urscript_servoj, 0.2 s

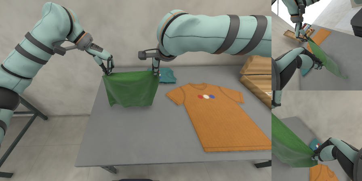R joints 115 58 -78 111 105 -98 111, 528 -80 256, 0 0 -100, 100 0 0, 0, tips 12 34 106, 18 42 105, 3 41 105. L joints 81 51 -33 89 139 -110 4, 528 121 256, 0 0 -100, -4 100 0, 0, tips 11 -37 105, 19 -46 106, 3 -41 105. Torso joints 189. Base. Head 0 35. Camera 184 0 508, 69 0 -72, 0 -100 0
servoj([2.0027, 1.0079, -1.3678, 1.9395, 1.8276, -1.7080, 1.9385]) # right
rq_move(255) # right
set_thumb([0.012, 0.034, 0.106]) # right
set_index([0.018, 0.042, 0.105]) # right
set_middle([0.003, 0.041, 0.105]) # right
servoj([1.4187, 0.8926, -0.5767, 1.5529, 2.4263, -1.9211, 0.0646]) # left
rq_move(255) # left
set_thumb([0.011, -0.037, 0.105]) # left
set_index([0.019, -0.046, 0.106]) # left
set_middle([0.003, -0.041, 0.105]) # left
set_torso([0.189])
set_base([0.000, 0.000, 0.0000])
set_head([0.0006, 0.6121])

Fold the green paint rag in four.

servoj([1.9913, 1.0125, -1.3772, 1.9786, 1.8073, -1.7028, 1.9724]) # right
set_thumb([0.014, 0.050, 0.100]) # right
set_index([0.017, 0.031, 0.100]) # right
set_middle([0.004, 0.037, 0.104]) # right
servoj([1.3822, 0.9033, -0.5700, 1.6034, 2.4076, -1.8967, 0.0686]) # left
set_thumb([0.014, -0.052, 0.100]) # left
set_index([0.017, -0.033, 0.102]) # left
set_middle([0.004, -0.039, 0.103]) # left
set_base([0.000, 0.000, 0.0006])
set_head([0.0031, 0.6122])
